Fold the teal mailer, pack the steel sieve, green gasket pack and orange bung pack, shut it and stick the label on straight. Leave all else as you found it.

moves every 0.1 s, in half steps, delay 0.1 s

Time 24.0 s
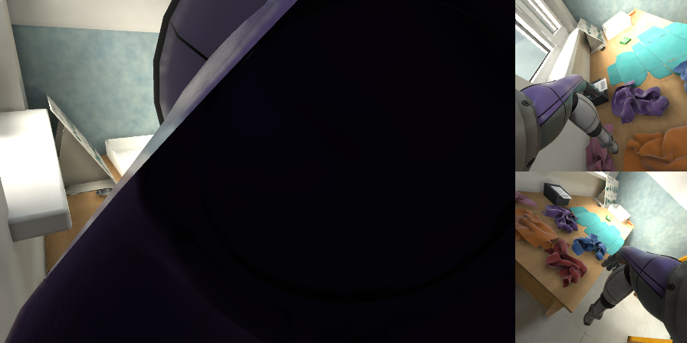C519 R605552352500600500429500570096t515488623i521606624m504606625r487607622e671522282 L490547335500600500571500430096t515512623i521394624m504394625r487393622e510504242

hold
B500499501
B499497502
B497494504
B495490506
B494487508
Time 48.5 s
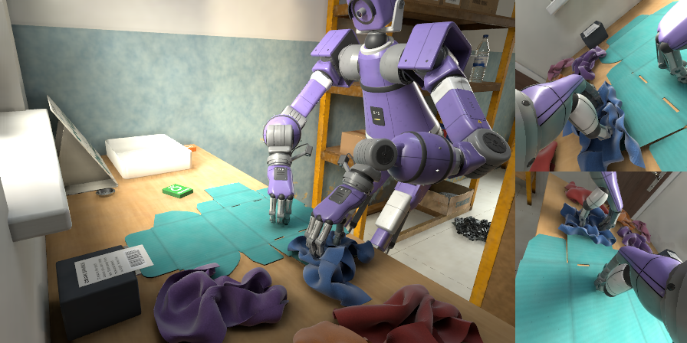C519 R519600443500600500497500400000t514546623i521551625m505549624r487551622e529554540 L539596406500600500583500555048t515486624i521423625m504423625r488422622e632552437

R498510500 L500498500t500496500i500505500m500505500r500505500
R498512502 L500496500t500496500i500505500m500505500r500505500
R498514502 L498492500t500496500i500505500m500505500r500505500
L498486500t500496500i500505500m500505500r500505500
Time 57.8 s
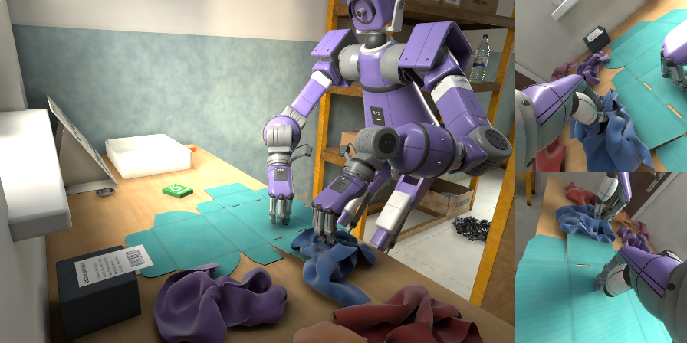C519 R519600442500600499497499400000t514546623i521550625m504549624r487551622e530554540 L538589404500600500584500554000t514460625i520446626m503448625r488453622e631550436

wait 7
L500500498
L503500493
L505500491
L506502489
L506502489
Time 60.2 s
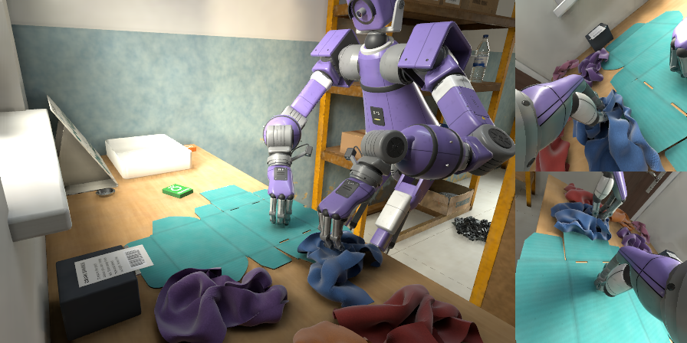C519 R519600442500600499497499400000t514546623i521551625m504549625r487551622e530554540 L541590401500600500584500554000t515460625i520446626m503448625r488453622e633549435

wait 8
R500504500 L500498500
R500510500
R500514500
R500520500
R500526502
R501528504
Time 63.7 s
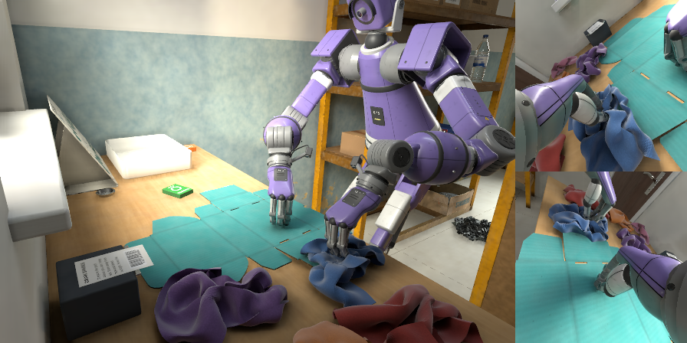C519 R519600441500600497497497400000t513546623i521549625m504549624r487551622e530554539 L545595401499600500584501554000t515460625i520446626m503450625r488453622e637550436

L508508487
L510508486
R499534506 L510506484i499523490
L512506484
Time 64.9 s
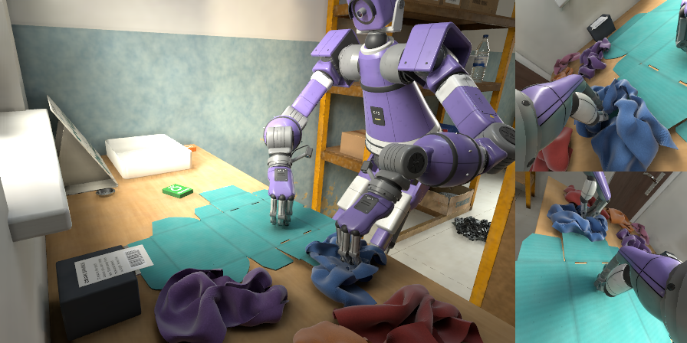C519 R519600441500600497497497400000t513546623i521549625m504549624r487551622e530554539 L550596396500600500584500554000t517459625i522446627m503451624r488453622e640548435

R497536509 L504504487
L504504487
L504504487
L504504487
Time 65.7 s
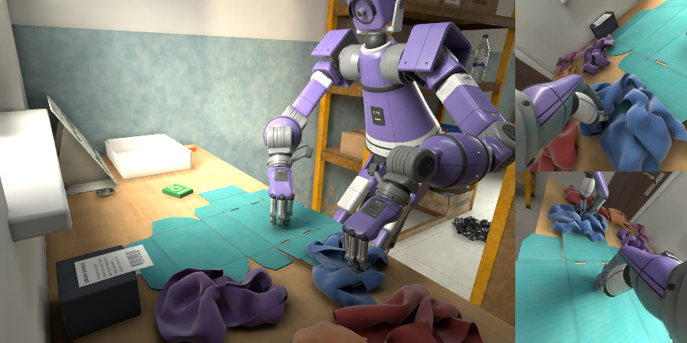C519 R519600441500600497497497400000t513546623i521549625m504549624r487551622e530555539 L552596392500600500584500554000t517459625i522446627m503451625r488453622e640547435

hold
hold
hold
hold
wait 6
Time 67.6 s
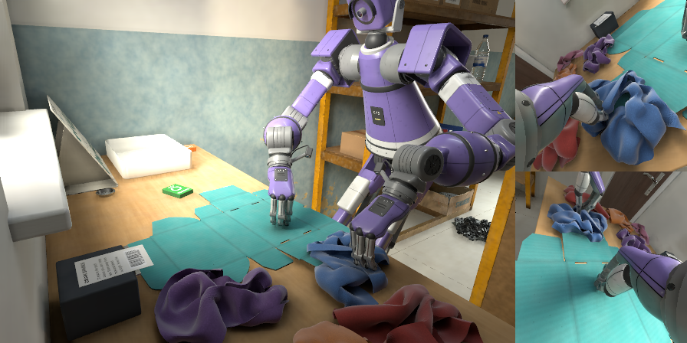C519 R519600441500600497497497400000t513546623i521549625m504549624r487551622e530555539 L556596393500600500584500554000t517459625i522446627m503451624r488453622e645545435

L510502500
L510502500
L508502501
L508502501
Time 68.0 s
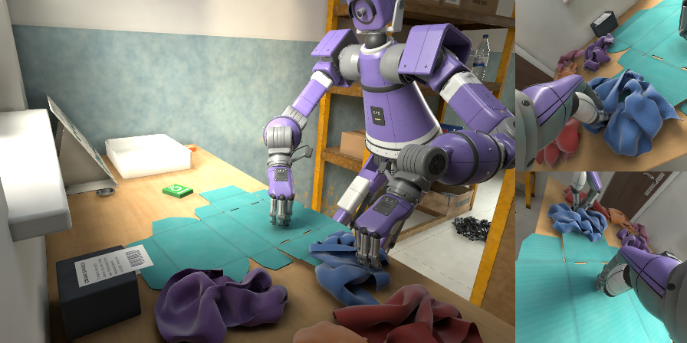C519 R519600441500600497497497400000t513546623i521549625m504549624r487551622e530555539 L558596394500600500584500554000t517459625i522445627m503451624r488453622e648544435

L510502500
L510502500
L510502500
L510502500
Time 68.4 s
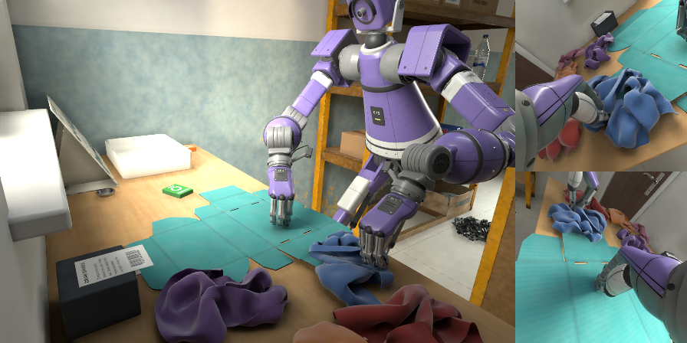C519 R519600441500600497497497400000t513546623i521549625m504549624r487551622e530555539 L560595394500600500584500554000t517459625i522445627m503451624r488453622e650543435

L510502500
L510502500
L512502500
L512504500
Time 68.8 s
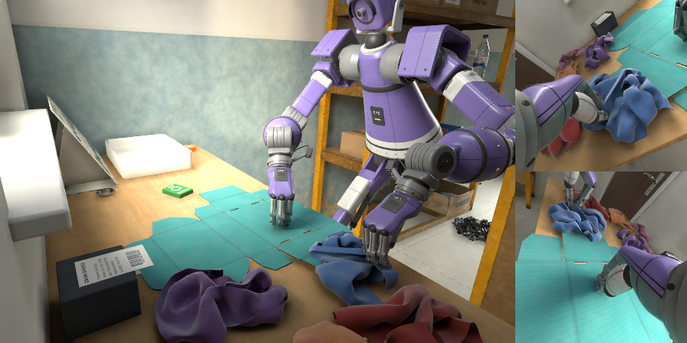C519 R519600441500600497497497400000t513546623i521549625m504549624r487551622e530555539 L563595395499600500584501554000t517459625i522445627m503451624r488453622e653542435

L512504500
L512502498
R497536509 L514502498i497524489
L514502498
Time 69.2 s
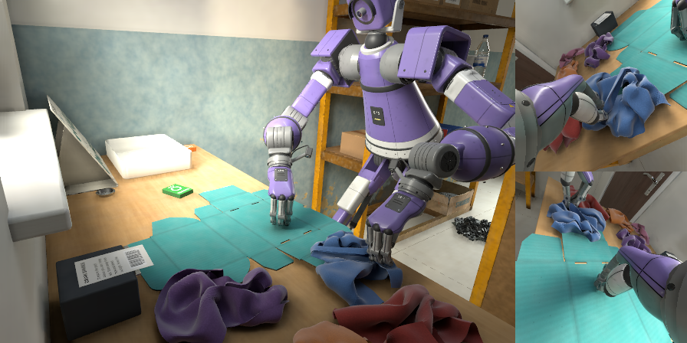C519 R519600441500600496497496400000t513546623i521549625m504549624r487551622e530555539 L565595396499600500584501554000t517458625i522444627m503451624r488453622e655540435

L516504500
L514502500
L514502498
L514502498
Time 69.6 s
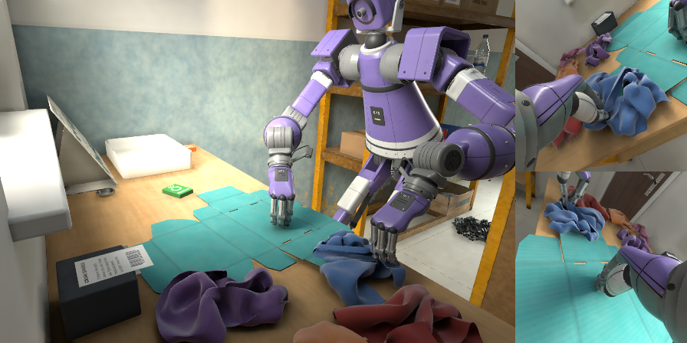C519 R520600441501600496497496400000t513546623i521549625m504549624r487551622e530555539 L567595397499600500584501554000t518457625i523443627m503451624r488453622e657538436

L514502498
L512504496i496526489
hold
hold
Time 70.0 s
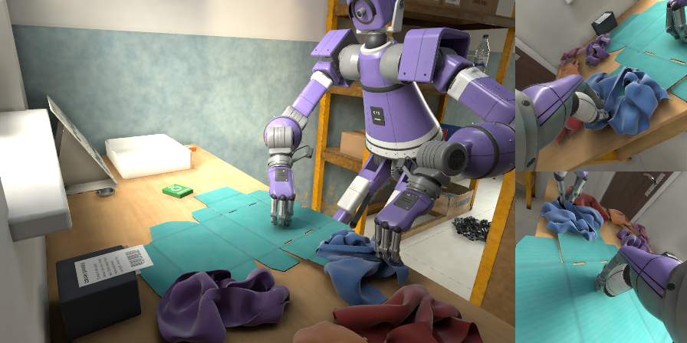C519 R520600440501600496497496400000t513546622i521549625m504549624r487551622e530555539 L569595397499600500584501554000t518456624i522443628m503451624r488453622e659537436

Lm502508496
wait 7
L497502494
L468494487
L436486477
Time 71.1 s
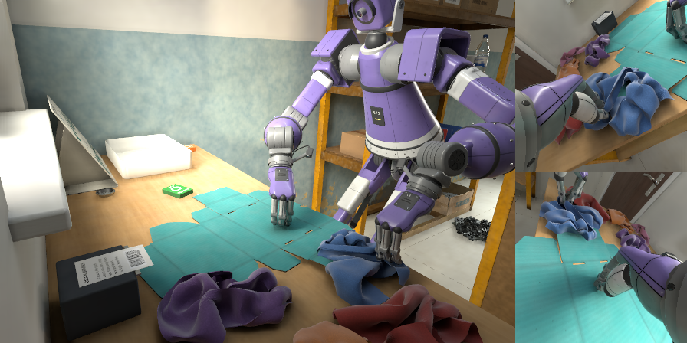C519 R520600441500600496497496400000t513546622i521549625m504550624r487551622e530555539 L568594396500600500584500554000t518456624i522443628m503451625r488453622e656539435

L430488468
L442498462
L454506463
L463510467
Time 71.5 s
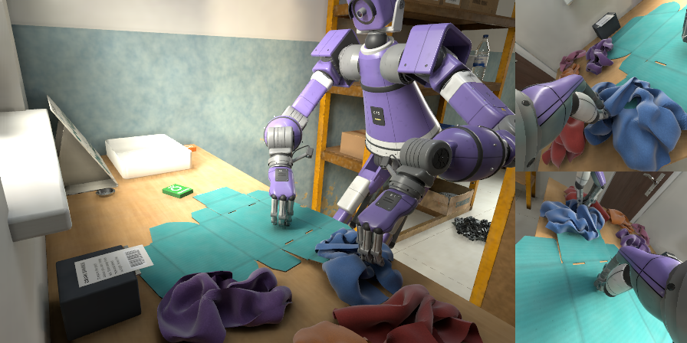C519 R520600440500600496497496400000t513546622i521549625m504549624r487551622e530555539 L555593390500600500584500554000t518456624i522443627m503451624r488453622e642544434

L477510479t500481490i498517493m501501498r499495501
Lt498502498i499500499m501489501r499486501
Lt497517500i499491498m500483501r500484500
Lt497520500i499487499m501486500r500482500
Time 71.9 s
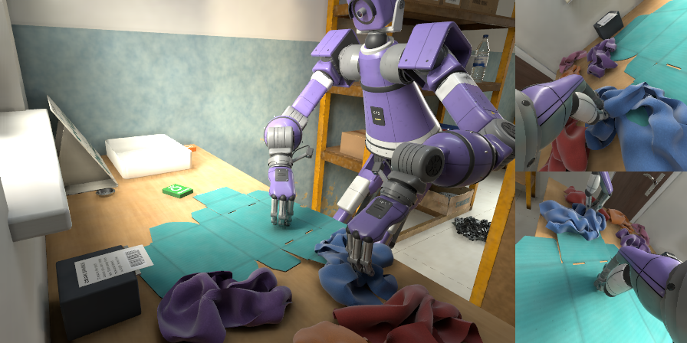C519 R520600441500600496497496400000t513546622i521549625m504550624r487551622e530555539 L552594386500600500584500554000t517458623i521443627m504446625r487444623e638545433

Lt498518501i500487499m500488500r501490499
Lt499507500i500494499m500494500
Li500499500m500497501
L498502498t500499500i500501500
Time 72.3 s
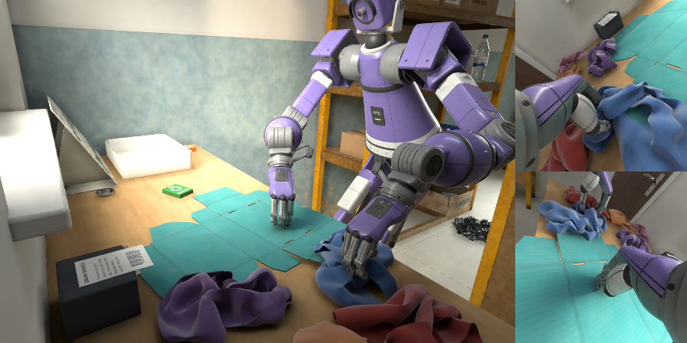C519 R520600441500600496497496400000t513546622i521549625m504549624r487551622e530555539 L552594386500600500584500554030t515476624i521431626m504431625r488431621e638545433

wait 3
L498502498
L498498500500498500500
L501490504500496500500
L502478512500490498500
L503466522500484500500
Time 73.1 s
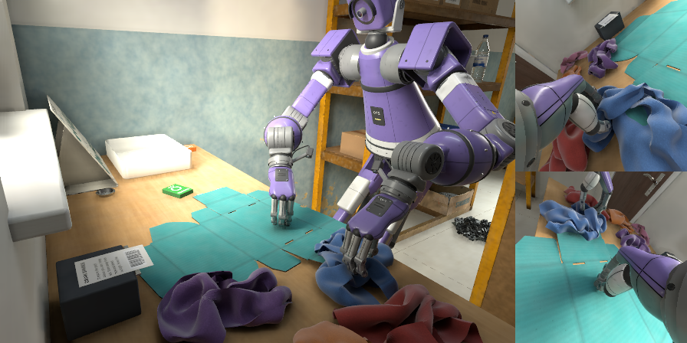C519 R520600441500600496497496400000t513546622i521549625m504549624r487551622e530555539 L552592387500600500583500556029t515475624i521431625m504431626r488431621e639545433

L504454528500478500500
L507450529500478500500
L501468518500486498500
L499490504
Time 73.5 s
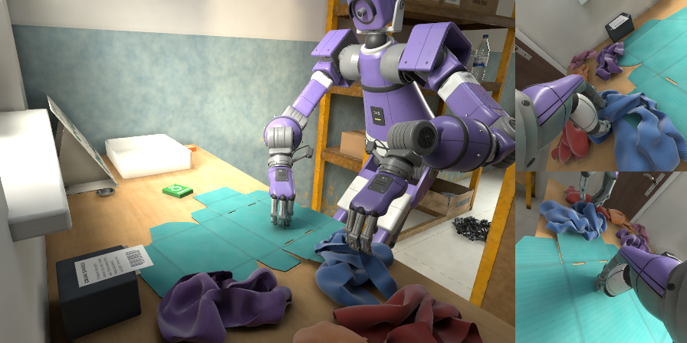C519 R520600441500600496497496400000t513546622i521549625m504550624r487551622e530555539 L553582393499600499574501568029t515475624i521431625m504431626r488431621e642543433

hold
R494538511 L498502498
hold
hold
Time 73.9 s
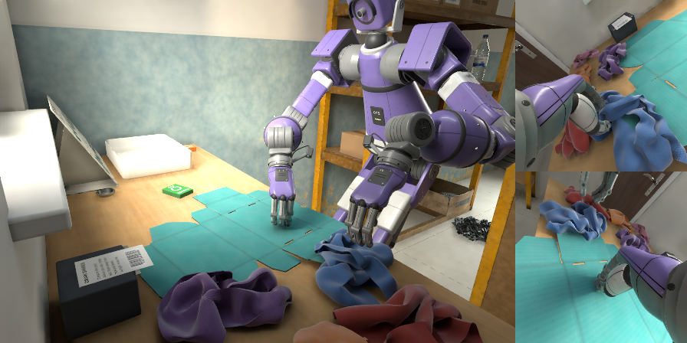C519 R520600440501600496497496400000t513546622i521549625m504549624r487551622e530555539 L554581394500600499573500568029t515475624i521431625m504431626r488431621e642543433

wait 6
Lt501499500i500499500
Lt518496501i501485501m500494502r500498501
Lt541474491i502463496m499469504r499486502
Lt550454476i504441483m500439494r497460499
Lt533440460i504446476m500429477r496442488
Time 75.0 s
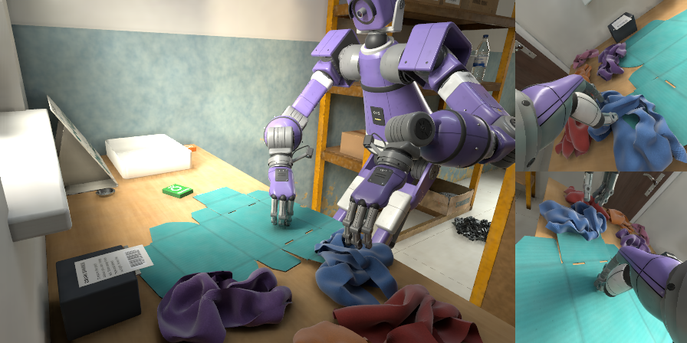C519 R520600441500600496497496400000t513546622i521549625m504549624r487551622e530555539 L554581394500600499573500568042t555454617i523394622m503399630r487414624e642543433

Lt502443457i503467480m501455479r496446479
Lt487463470i501487489m501476482r498466479
Lt496488488i500497497m500492493
Lt499503503i497507507m500505504r500497497
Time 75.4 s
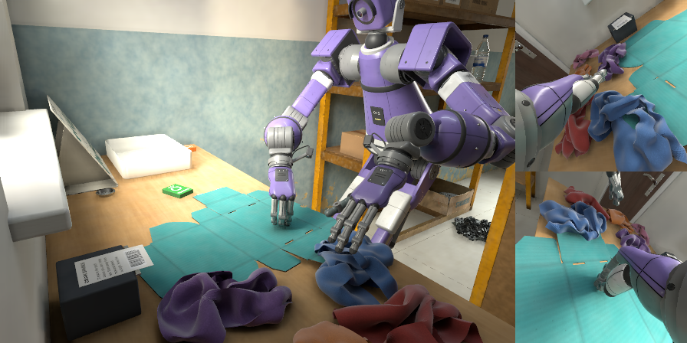C519 R520600440501600496497496400000t513546622i521549625m504549624r487551622e530555539 L553581394500600499573500568028t560398574i526361602m504350605r483359602e642543433

Lt498517512i491538524m499548521r501527516
Lt485529514i491572525m500592503r504577512
Lt473539507i495576514m502592464r507595474
Lt467540494i499550501m503555453r506567451
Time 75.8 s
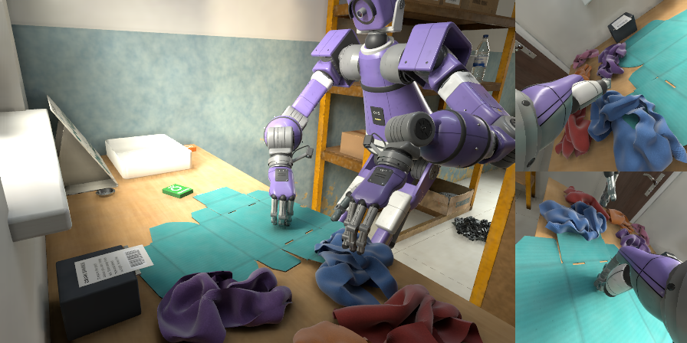C519 R520600440501600496497496400000t513546622i521549625m504549624r487551622e530555539 L554581394500600499573500568000t547426589i516426629m504440610r487435612e642543433

Lt476528493i501521497r503525455
Lt488514495i500507498m500503491
Lt495504498i501504499m500501494r500501494
Lt499502499i500504499r500500498
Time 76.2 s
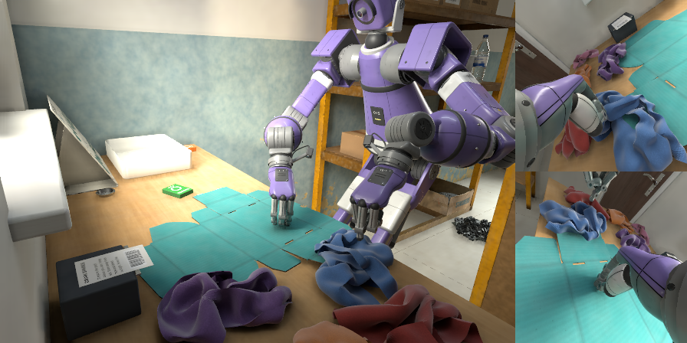C519 R520600441501600496497496400000t513546622i521549625m504549624r487551622e530555539 L554581394500600499573500568000t524454582i517449625m506457577r490460567e642543433

Lt498502499
L495506509496500511500i500502499
L493512521488498526500t499501499
L494518529484498531500t499500499
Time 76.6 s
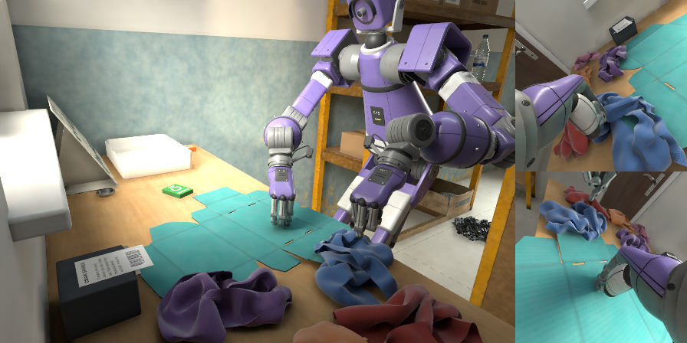C519 R520600440501600496497496400000t513546622i521549625m504549624r487551622e530555539 L553582396492600495572510569000t522456581i517452624m506457574r490460566e646545435

L494520529486498530500i500501500
L493522523490498526500i500500501e533526531
L495526517491500520500i500501500e523524529
L496528511494500513500i500499500
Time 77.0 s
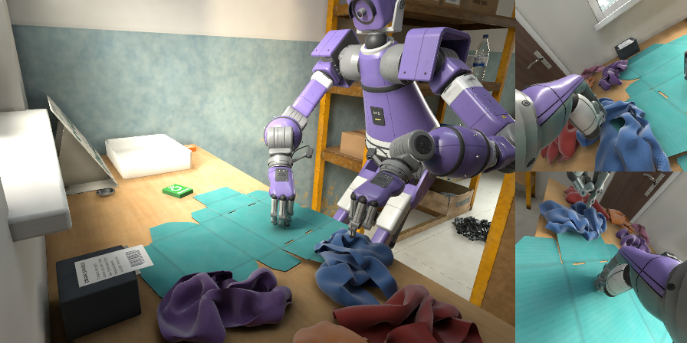C519 R520600441501600496497496400000t513546622i521549625m504549624r487551622e530555539 L551586401473595486568529567000t521456580i517453624m506457574r490460566e654550442

L497530505i500499500
L496534501
L498540498
L498540498500500500500i500498501
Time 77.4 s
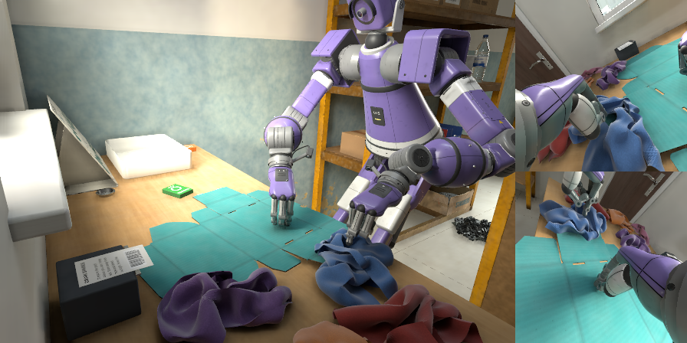C519 R520600440501600496497496400000t513546622i521549625m504549624r487551622e530555539 L551593402471594485567532567000t521456580i518454624m506457574r490460566e654554446

L498536498
L498528498
L498524498
L498518498i499499500
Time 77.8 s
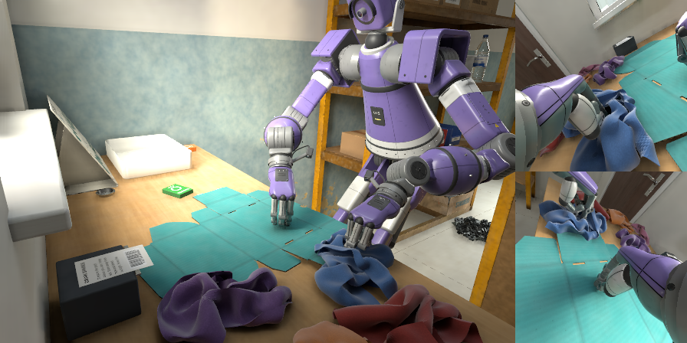C519 R520600441500600496497496400000t513546622i521549625m504549624r487551622e530555539 L551598402470594484567532567000t521456580i518453624m506457574r490460566e653556448

L498514498
L498512498
Li499498501
Li499497501
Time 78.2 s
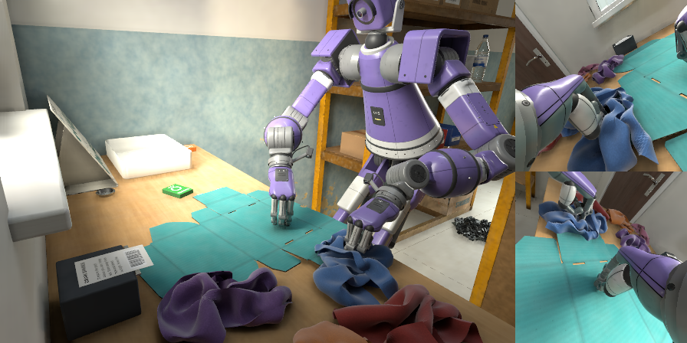C519 R520600441500600496497496400000t513546622i521549625m504549624r487551622e530555539 L551599402470594484567533567000t521456580i517453624m506457574r490460566e653557448

hold
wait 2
L498510498
L498514498
L497520496
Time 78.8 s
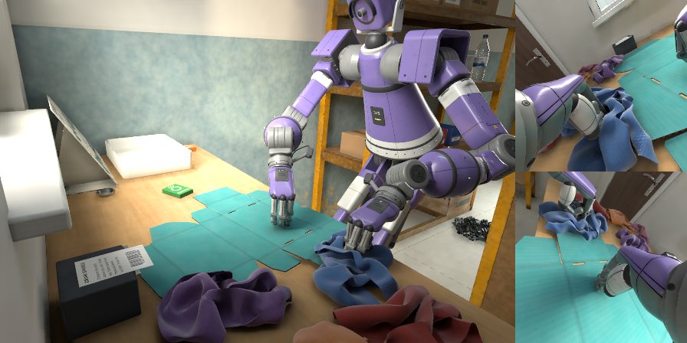C519 R520600441500600496497496400000t513546622i521549625m504549624r487551622e530555539 L551599402470594484567533567000t521456580i517452624m506457574r490460566e653557448

L498524498
L500530498i499497501
L500534498
L500538498i499496501
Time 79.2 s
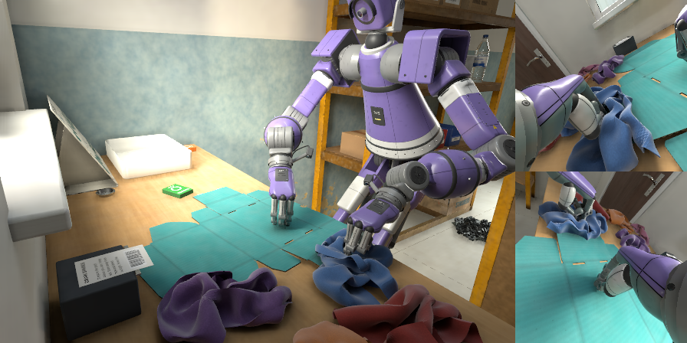C519 R520600441500600496497496400000t513547622i521549625m504550624r487551622e530555539 L551600402469593484566534567000t521456580i517454624m506457574r490460566e653558449

L500540500
R495540509 L500538500
L500538498
L500540498
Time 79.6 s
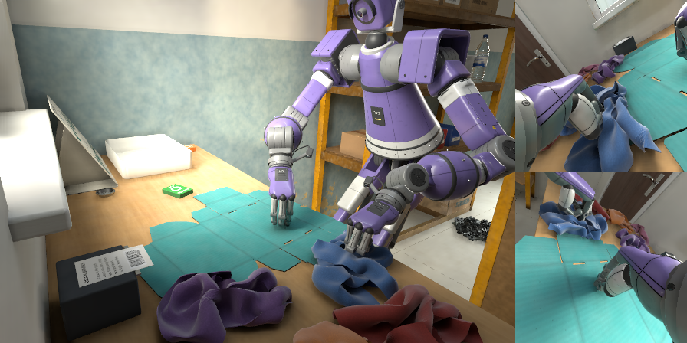C519 R520600441500600496497496400000t513546622i521549625m504550624r487551622e530555539 L550600402468593483566534566000t521456580i517453624m506457574r490460566e652558449

L500540500
L502542500
hold
L502544500
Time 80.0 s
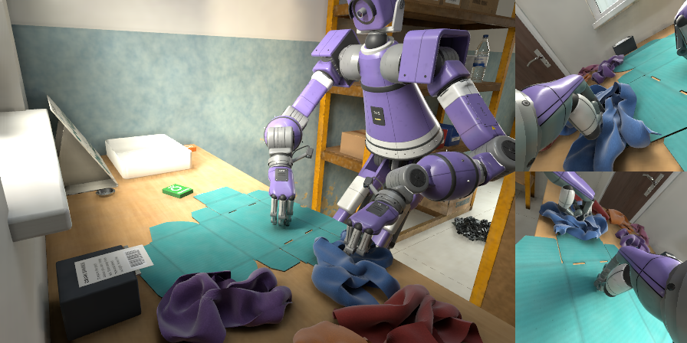C519 R520600441500600496497496400000t513547622i521549625m504550624r487551622e530555539 L550601402468593483566535566000t521456580i517453624m506457574r490460566e652558450

Li499495501
hold
hold
L502544498
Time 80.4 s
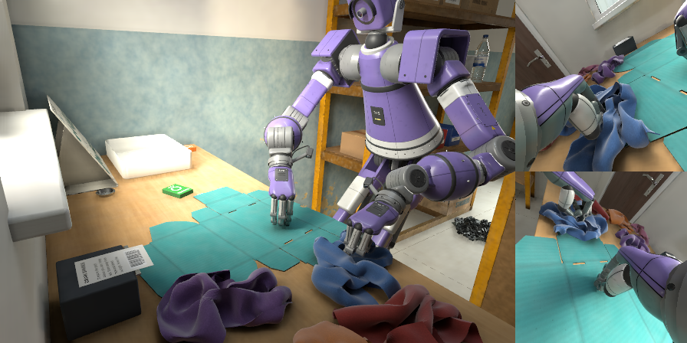C519 R520600441500600496497496400000t513546622i521549625m504550624r487551622e530555539 L550601402468593483566535566000t521456580i517453624m506457574r490460566e652559450

hold
hold
hold
hold
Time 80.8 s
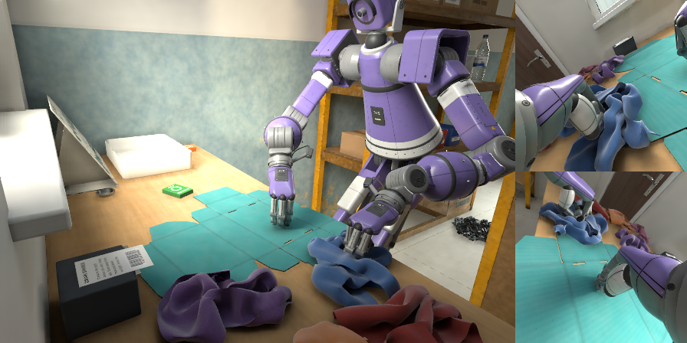C519 R520600441500600496497496400000t513546622i521549625m504550624r487551622e530555539 L550601402468593483566535566000t521456580i517454624m506457574r490460566e652559450

hold
Li499494501
hold
L502542500
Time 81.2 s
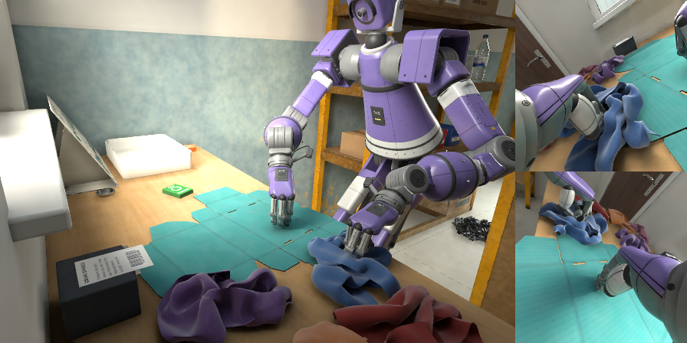C519 R520600441500600496497496400000t513547622i521549625m504550624r487551622e530555539 L550601402468593483566535566000t521456580i517454624m506457574r490460566e652559450

L504530499505498491500i499494501
L506516501504498489500i499493501
R495540509 L506504499i499493501
L505490495503498493500
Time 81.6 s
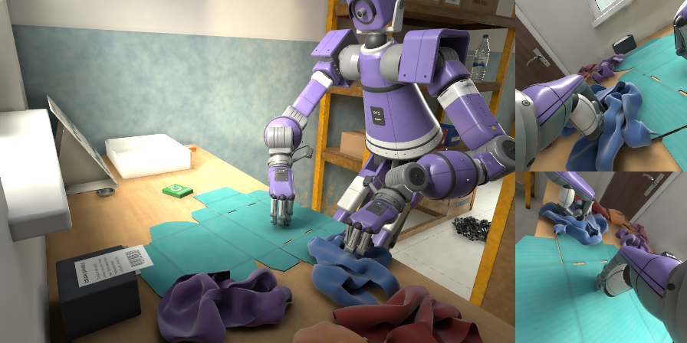C519 R520600441500600496497496400000t513546622i521548625m504549624r487551622e530555539 L551600402471594484567532567000t521456580i517450625m506457574r490460566e653558449

L503476493
L501466492502500498500i499498500
R495538509 L502466490i500501500
L504466485i500502500
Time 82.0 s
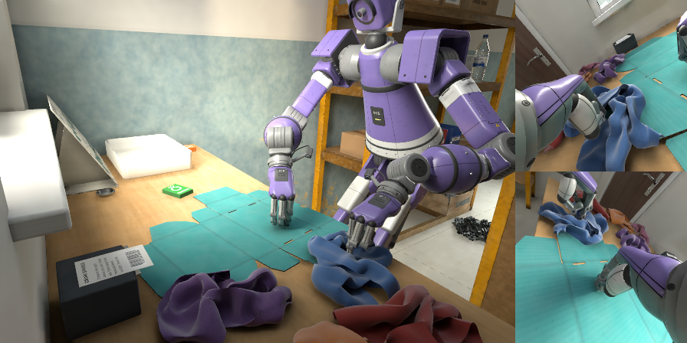C519 R520600441500600496497496400000t513546622i521548624m504549624r487551622e530555539 L552595401473595485567530568000t521456580i517450625m506457574r490460566e654554446

L503464481
L503468481
L500482488
L499496494
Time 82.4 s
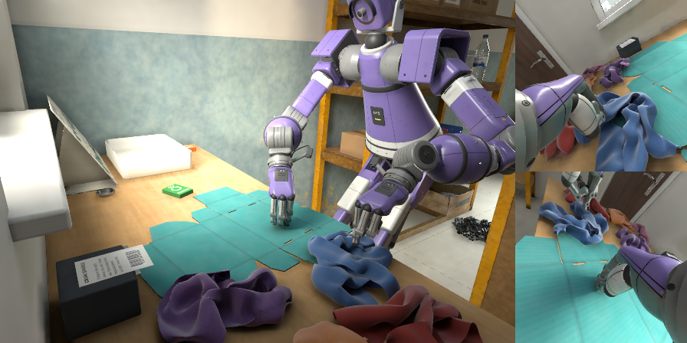C519 R520600441500600496497497400000t513546622i521548624m504549624r487551622e530555539 L554587398473595485567530568000t521456580i517453624m506457574r490460566e655550442

hold
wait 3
L495504497
L495506497
hold
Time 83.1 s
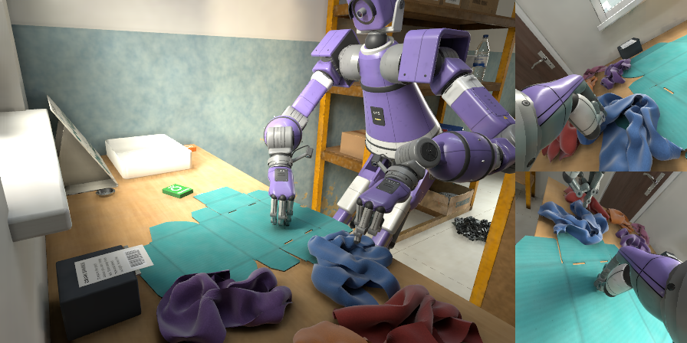C519 R520600441500600496497496400000t513546622i521548624m504549624r487551622e530555539 L553587398473595485567530568000t521456580i517453624m506457574r490460566e655550442

hold
hold
L517504518498500502500
L536504535499500504500
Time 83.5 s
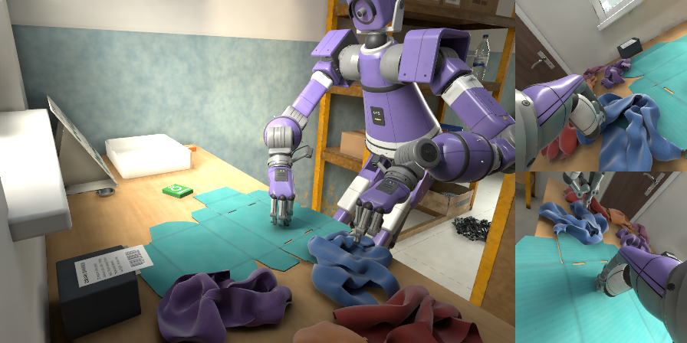C519 R519600441501600497497497400000t513546622i521548624m504549624r487551622e530555539 L555587399473595484567530567000t521456580i517453624m506457574r490460566e657550443

L538504537499500504500
L527508528
L515518518
L508528511
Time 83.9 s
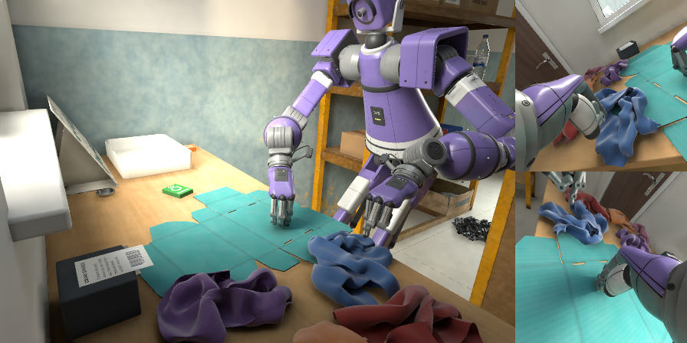C519 R519600441500600496497496400000t513546622i521548624m504549624r487551622e530555539 L561589406471594484567532567000t521456580i517453624m506457574r490460566e665550449

L503538506
L500542502
L498538500
L498530500
